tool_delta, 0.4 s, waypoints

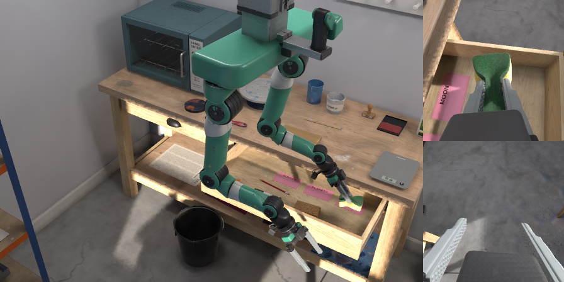R 349 1386 1185, 60 73 -33, -59 13 -79, 80. L 570 1444 1566, 57 79 -22, -34 -1 -94, 25. Base. Camera 2316, 0 59 81, 100 1 0

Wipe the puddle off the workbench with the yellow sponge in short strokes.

L539453423515513486496 B500500500
